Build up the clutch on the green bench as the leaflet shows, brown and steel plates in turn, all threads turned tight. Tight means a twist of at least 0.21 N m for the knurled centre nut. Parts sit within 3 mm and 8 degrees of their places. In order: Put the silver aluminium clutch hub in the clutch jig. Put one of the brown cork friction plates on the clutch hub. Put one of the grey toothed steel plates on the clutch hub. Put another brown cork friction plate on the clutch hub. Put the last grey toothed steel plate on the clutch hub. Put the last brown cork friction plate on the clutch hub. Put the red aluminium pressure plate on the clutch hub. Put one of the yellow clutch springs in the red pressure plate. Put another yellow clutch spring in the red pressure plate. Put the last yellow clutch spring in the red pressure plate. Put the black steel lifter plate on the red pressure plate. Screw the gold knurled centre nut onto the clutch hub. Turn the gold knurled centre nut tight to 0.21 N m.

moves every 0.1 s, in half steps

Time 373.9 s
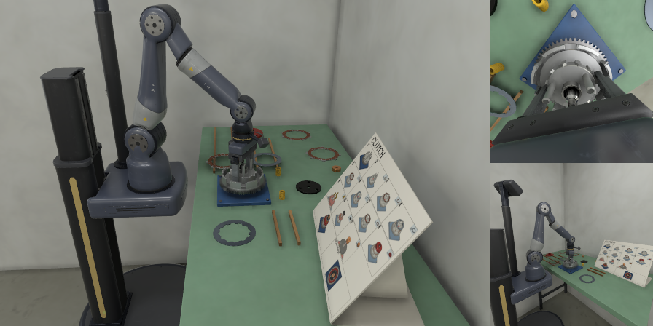C525 R496646530500600500456500410088e438527540

hold
R500502500500500500510
R500502500500500500508
hold
hold
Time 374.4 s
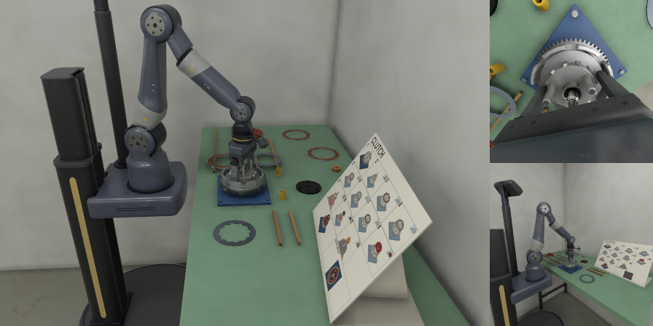C525 R497646530501600500456500410096e439527540

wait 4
R499488499
R499470499
R500444500
R500424500
R500418500499500501500
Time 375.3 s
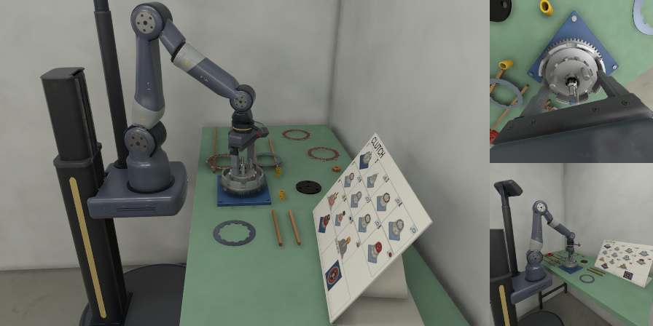C525 R496635530501600500456500410096e430525541

R503422506499500501460
R512442525500502500460
R522468547500504500460
R531490572501506501460
R539504590501508501460
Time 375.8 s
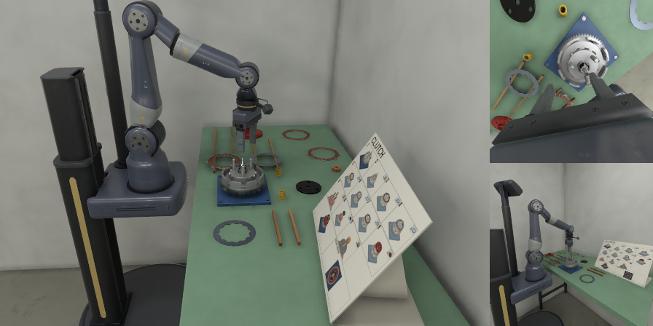C525 R501622540500600500454500411065e426525543

R542510599500508500464
R543512602500508500500
R541516600500508500500
R544518600501508499500
R542520599501508499500
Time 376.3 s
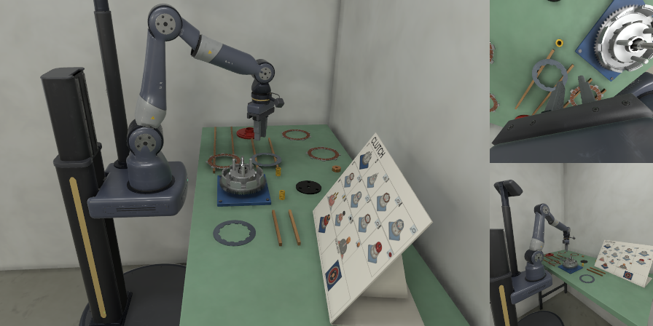C525 R512626568500600499447499415029e441528550

R541524597501510499500
R542526599501510499500
R542524599501508499500
R542524599501508499500
R542524599501508499500
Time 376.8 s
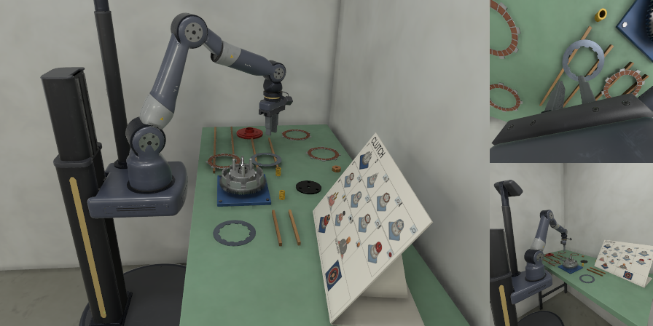C525 R523631593500600499441499419029e456536563

R542524599500508500500
R542522596501508501500
R542522596501508499500
R539522596501508499500
R538522595501508499500
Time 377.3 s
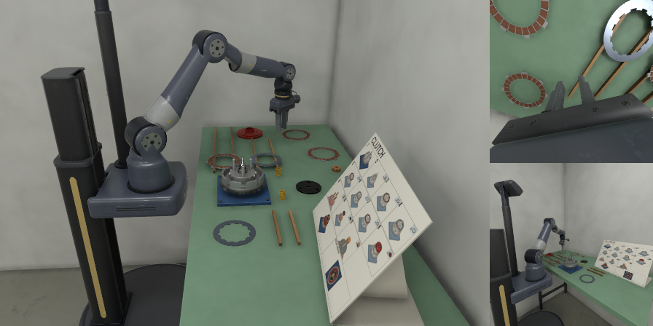C525 R535638623499600499434499425029e470551580

R539522593501508499500
R535520581501506499500
R528514564501506499500
R519508542
R510504525501502499500
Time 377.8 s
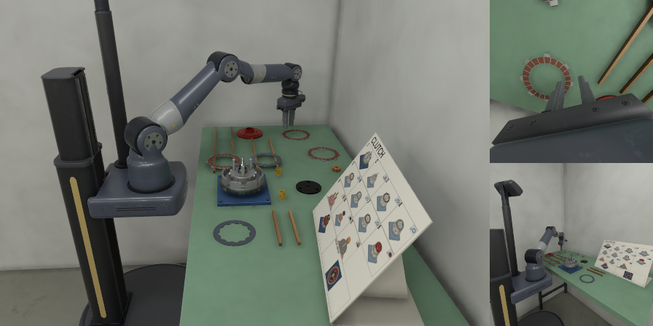C525 R544643643500600499430499429029e478570592

R503500511
hold
hold
hold
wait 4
R500496497
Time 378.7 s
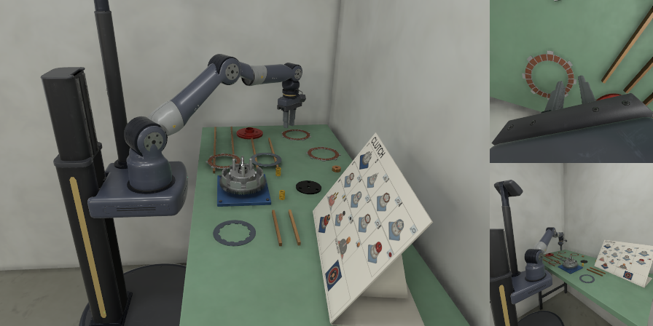C525 R545644644500600500430500429029e479572593

hold
hold
hold
R497508500
R497522500500502500500
R499536501500504500500
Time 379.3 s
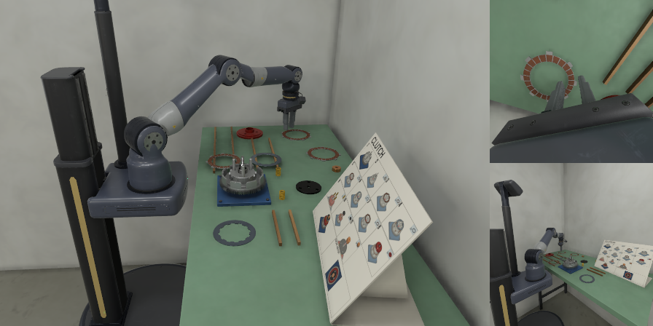C525 R545647645500600500429500430029e479573594

R500546503500504500500
R499544504
R499534501
R499524499
R499518499
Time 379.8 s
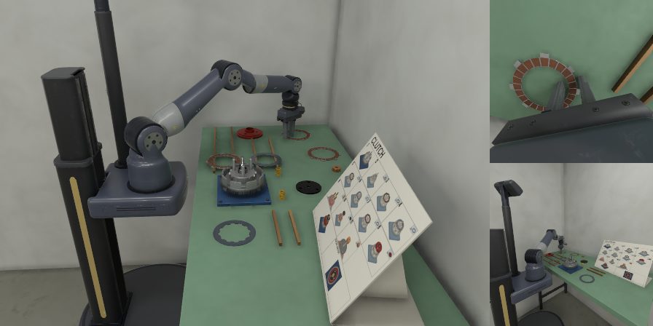C525 R545657646500600499428499431029e481577595

R499508499
hold
hold
R497500497500502500471
hold
hold
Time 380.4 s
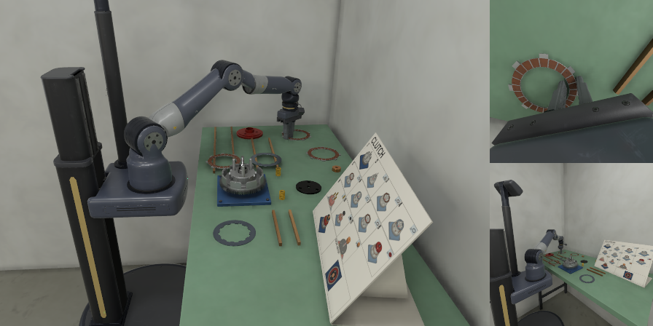C525 R545658646500600500427500431018e481577595

hold
hold
hold
R500488497
R498472496
R495446493
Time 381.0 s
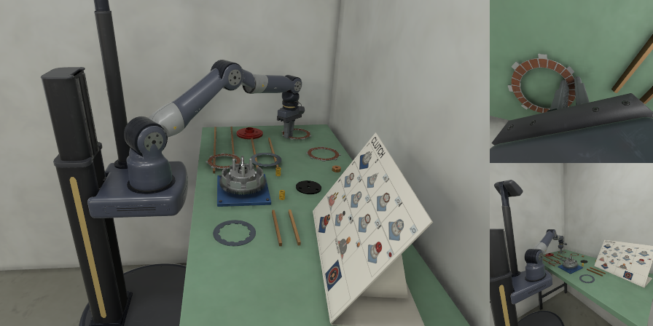C525 R545657645500600499427499431015e481577595

R491428486501504499500
R481432464500506500500
R469444439500506500500
R460458420500506500500
R454468409500506500500
